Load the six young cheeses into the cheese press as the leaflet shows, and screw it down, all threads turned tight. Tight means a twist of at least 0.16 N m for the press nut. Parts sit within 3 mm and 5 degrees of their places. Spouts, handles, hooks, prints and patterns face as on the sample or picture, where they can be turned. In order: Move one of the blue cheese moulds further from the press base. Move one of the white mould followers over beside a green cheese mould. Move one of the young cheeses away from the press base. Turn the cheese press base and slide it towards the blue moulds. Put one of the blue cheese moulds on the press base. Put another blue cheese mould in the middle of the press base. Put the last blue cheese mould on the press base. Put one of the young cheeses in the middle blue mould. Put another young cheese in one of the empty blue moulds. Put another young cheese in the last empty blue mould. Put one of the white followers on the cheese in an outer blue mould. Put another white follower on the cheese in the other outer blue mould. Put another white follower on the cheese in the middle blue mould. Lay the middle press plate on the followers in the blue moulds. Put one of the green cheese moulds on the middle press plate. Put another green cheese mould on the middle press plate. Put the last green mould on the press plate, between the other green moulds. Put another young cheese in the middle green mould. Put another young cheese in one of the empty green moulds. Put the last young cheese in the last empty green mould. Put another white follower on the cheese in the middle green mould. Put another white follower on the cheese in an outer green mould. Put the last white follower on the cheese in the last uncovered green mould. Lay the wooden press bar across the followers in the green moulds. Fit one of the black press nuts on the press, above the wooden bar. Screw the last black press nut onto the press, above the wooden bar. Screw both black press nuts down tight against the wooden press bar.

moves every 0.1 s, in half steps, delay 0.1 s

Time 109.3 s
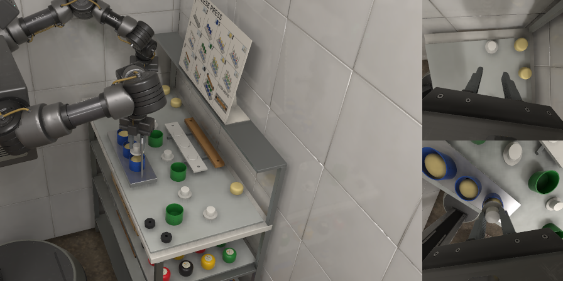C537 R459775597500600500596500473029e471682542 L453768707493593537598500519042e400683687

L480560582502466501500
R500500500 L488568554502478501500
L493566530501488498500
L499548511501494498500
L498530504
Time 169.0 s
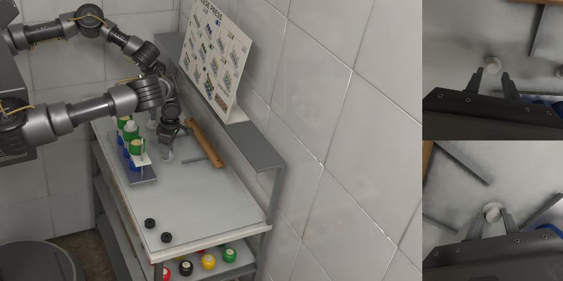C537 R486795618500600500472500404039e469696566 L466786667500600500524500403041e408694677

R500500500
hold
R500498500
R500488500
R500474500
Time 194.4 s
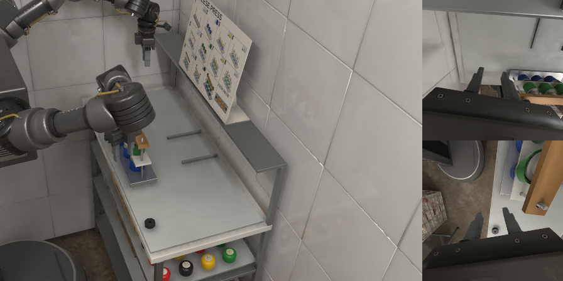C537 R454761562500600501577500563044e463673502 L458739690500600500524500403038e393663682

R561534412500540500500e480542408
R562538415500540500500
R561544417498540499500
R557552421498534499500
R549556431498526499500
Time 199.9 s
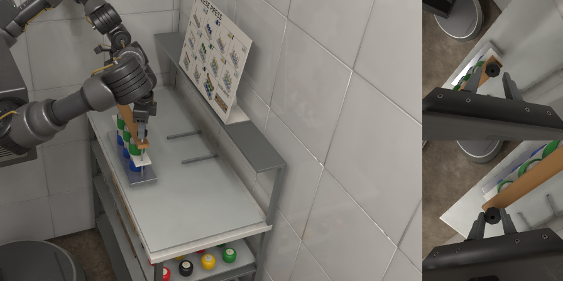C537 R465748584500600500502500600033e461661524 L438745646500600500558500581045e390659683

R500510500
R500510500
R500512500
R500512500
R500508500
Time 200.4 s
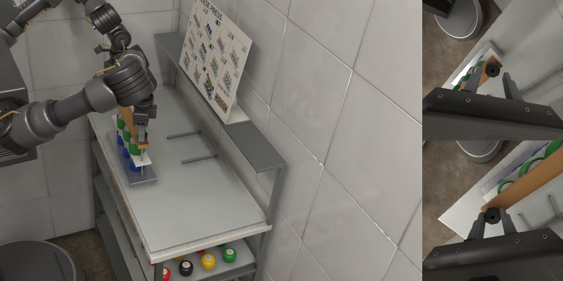C537 R465751584500600500502500600033e462662525 L438745646500600500558500581045e390659683

R500500500500500500500
hold
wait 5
L500506500
L500514500
L499524502
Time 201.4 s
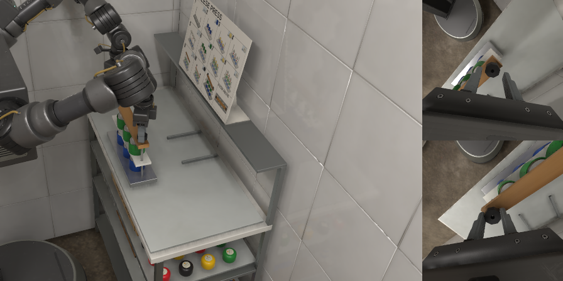C537 R465751584500600500502500600033e462662524 L438746646500600500558500581045e390660683

L499526502
L499522502500498500500
L498514499
L498506499
L500502500
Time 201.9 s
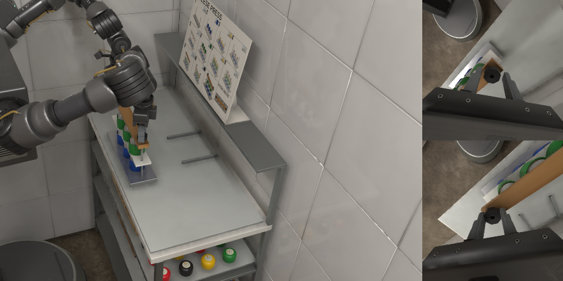C537 R465751584500600500502500600033e462662524 L438751646500600500557500582045e392663684

hold
L500500500500500500481
hold
hold
hold
hold
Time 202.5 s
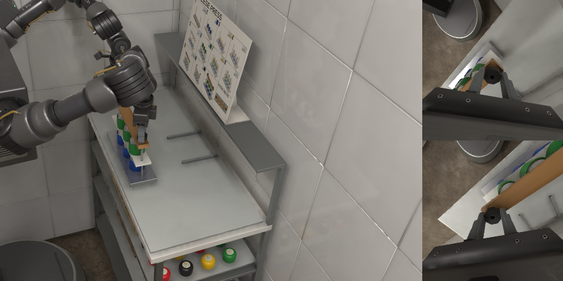C537 R465751584500600500502500600033e462662524 L438751646500600500557500582033e392663684

hold
R500500500501508498500 L502500501500500500493
R500500500501544498500 L502500501500500500504
R500500500500586500500
R500500500500608500500
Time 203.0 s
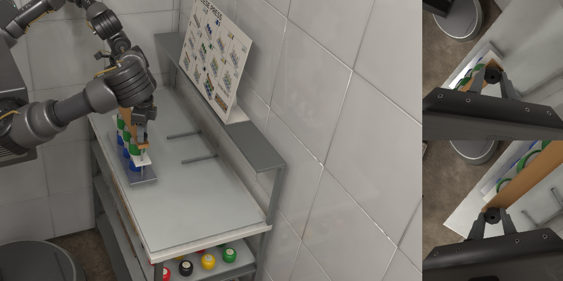C537 R465751584500600500531500595033e463663524 L438751646500600500557500582032e392663684

R500500500500608500500e502504501 L502500501500504500500
R500500500500582500500 L502500501500516500500
R500500500500556500500 L502500501500528500500
R500500500500540500500 L500500500500536500500
R500500500500538500500 L500500500500540500500
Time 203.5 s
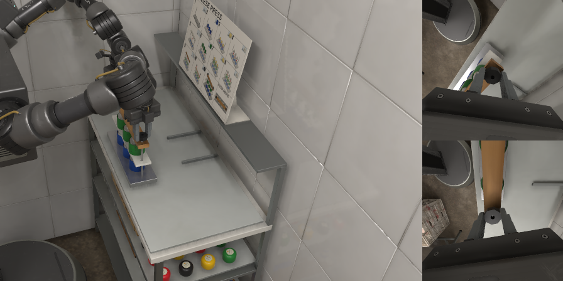C537 R465751584500600500583500555033e463664524 L438751646500600500570500571032e391663684

R500500500500538500500 L500500500500540500500
R500500500500542500500 L500500500500544500500e495488493
R500500500500566500500 L500500500500568500500
R500500500500592500500e499498502 L500500500500596500500
R500500500500608500500e491484504 L500500500500612500500
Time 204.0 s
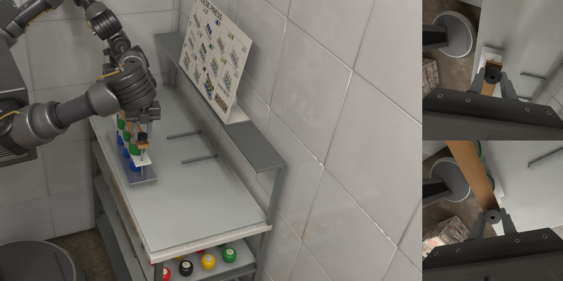C537 R465751584500600500600500506033e464665524 L438751646500600500597500524032e390660682

R498500499500612500500 L500500500500616500500
R498500499500612500500e498498499 L500500500500616500500e491478482
R498500499500612500500 L500500500500614500500
R498500499500612500500 L498500499500614500500
R497500501500612500500e505506498 L498500499500616500500
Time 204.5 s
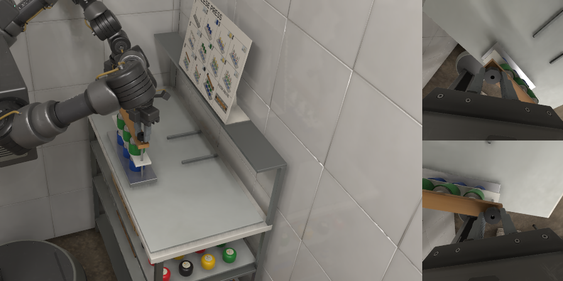C537 R465751584500600500559500419033e464665524 L438751646500600500571500430032e388655678

R497500501500612500500 L498500499500616500500
R497500501500608500500e493490501 L497500501500610500500e491480478
R497500501500582500500 L497500501500584500500
R497500501500556500500e493490501 L497500501500558500500
R497500501500540500500 L497500501500542500500
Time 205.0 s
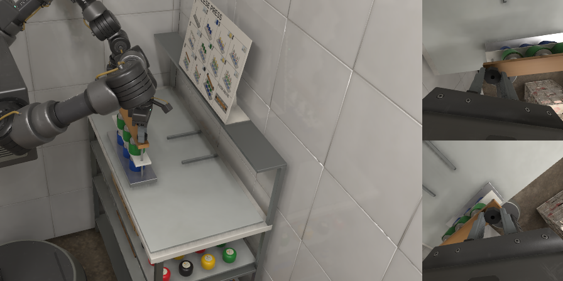C537 R465751584500600500483500401033e463664525 L438751646500600500497500400032e387651673

R497500501500538500500 L497500501500540500500
R497500501500538500500 L497500501500538500500e502500501
R497500501500542500500 L497500501500542500500e503504506
R497500501500566500500 L497500501500568500500
R497500501501592498500 L497500501500596500500e499502502
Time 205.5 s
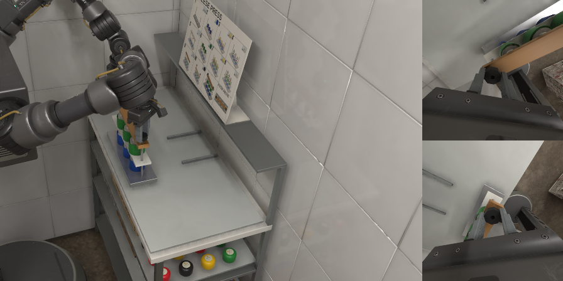C537 R465751584500600500445500417033e463664524 L438751646500600500455500411032e387650673

R497500501501606498500 L499500502500610500500
R497500501500606500500e503506499 L498500504500610500500e502504505
R499500502500584500500 L498500504500586500500
R499500502500556500500e495490502 L498500504500556500500
R499500502500540500500e490482502 L498500504500542500500
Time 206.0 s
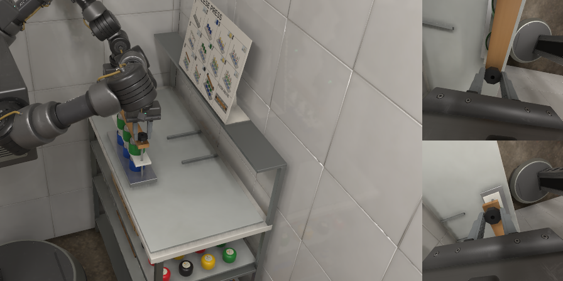C537 R465751584500600500402500479033e464665524 L438751645500600500405500470032e387650673

R499500502500538500500 L498500504500538500500
R499500502500538500500 L498500504500538500500e502504505
R499500502501542498500 L498500504500542500500e503508511
R499500502500566500500 L498500504500568500500
R499500502500594500500e503504499 L500500504500596500500e502502501
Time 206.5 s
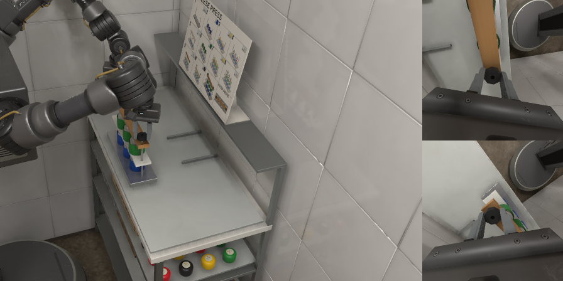C537 R465751584500600500402500521033e463664524 L438751645500600500401500512032e387650673

R499500502501606498500 L501500503500610500500
R499500502500604500500 L501500503500608500500
R499500502500568500500 L501500503500570500500
R499500502500528500500 L501500503501528498500
hold
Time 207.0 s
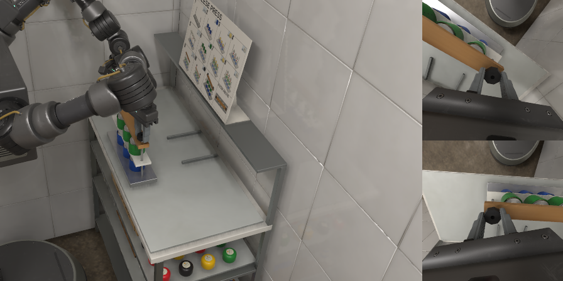C537 R465751584500600500437500577033e464666524 L438751645500600500432500573032e386649671

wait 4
R498500504
hold
hold
R499500502
hold
hold
hold
R499500502500500500510 L501500503500498500510
L501500503500498500509
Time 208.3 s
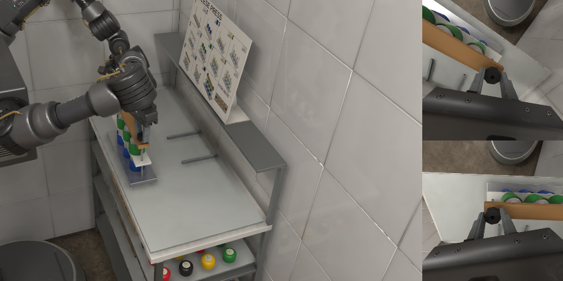C537 R465751584500600500437500578033e464666524 L438751646500600500433500574032e386649671

hold
hold
R500500500500484500500 L500500500500484500500
R500500500500444500500 L501500498500444500500
R500500500500408500500 L500500500500408500500
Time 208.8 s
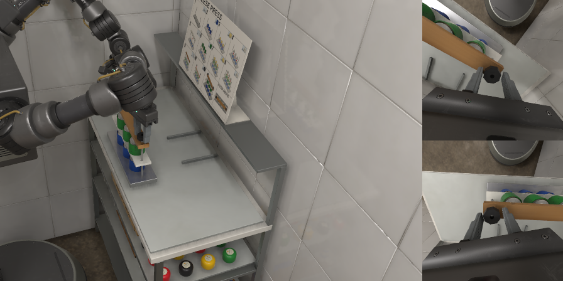C537 R465751584500600500430500572043e464666524 L438752646500600500426500567041e387650672

R499500502500392500500e495490502 L500500500500392500500
R499500502500390500500 L500500500500390500500
R500498500500390500500 L500500500501390498500
R500498500500390500500e496492500 L500500500501388498500
R500500500500390500500 L498500499500390500500
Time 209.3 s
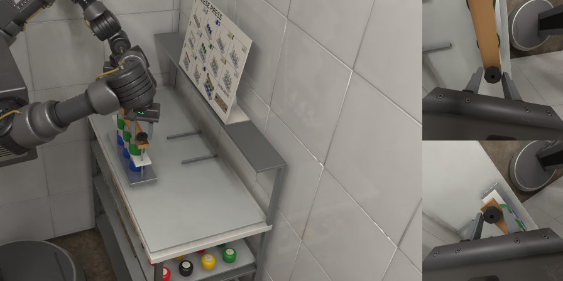C537 R465751584500600500401500485043e463664525 L438752646500600500402500479041e389655678

R498500499500390500500 L500500500500390500500e504514513
R500500500500388500500e493490501 L499500502500390500500
R500500500501388498500 L500498500500390500500
R500500500501388498500 L498500499500388500500
R500500500500390500500e495490502 L500500500500390500500
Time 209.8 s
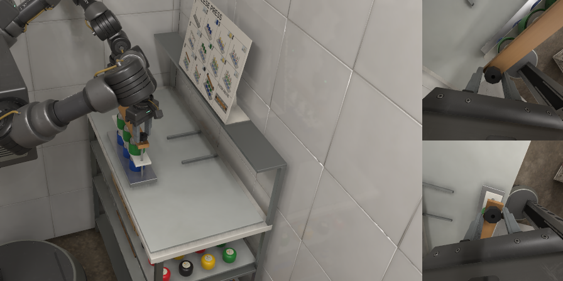C537 R464751584500600500458500409043e462662525 L438751646500600500463500407041e390659682

R500500500498390499500 L500500500500390500500
R500500500500390500500 L500500500500390500500
R498500499500390500500 L498500499500388500500e506516510
R500498500500390500500 L500500500500390500500
R500498500500390500500e491488504 L500500500500390500500
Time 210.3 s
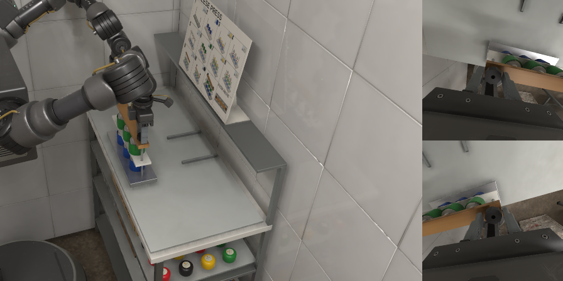C537 R465751584500600500552500414043e461660526 L438751646500600500557500418041e392664685

R500500500500390500500 L499500502500390500500e503506504
R500500500500390500500 L499500502500390500500e499496497
R498498499500390500500 L498500499500390500500
R498500499500390500500 L499500497500390500500e499498497
R500500500500390500500 L501500498500390500500
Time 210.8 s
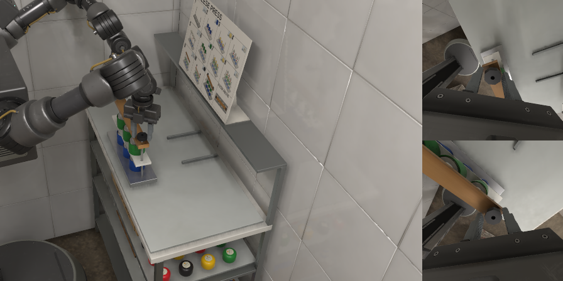C537 R464751584500600500600500495043e459658526 L438752646500600500600500502041e392665686

R500500500500390500500 L500500500500390500500e501500498
R500500500500390500500e506508497 L499500502500390500500e498496499
R500500500500388500500 L499500502500390500500
R500500500500388500500 L500500500500390500500e500498500
R500500500500388500500 L501500498500388500500e498496499
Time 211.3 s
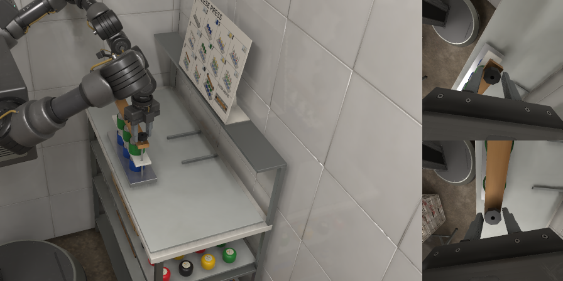C537 R465751584500600500560500580043e459658526 L438752646500600501555500584041e393666686

R499500502500406500500 L498498499500404500500
R497498501500446500500 L497498501500446500500
R500498500
hold
R500500500500502500484 L501502498500500500485
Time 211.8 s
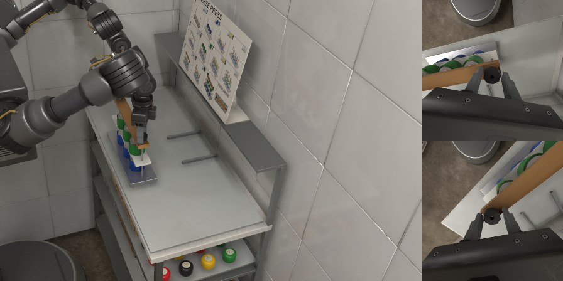C537 R465751584500600500510500600043e459657526 L438751646500600501504499600041e393666686

hold
L500500500
R500500500
hold
L499500502500500500493
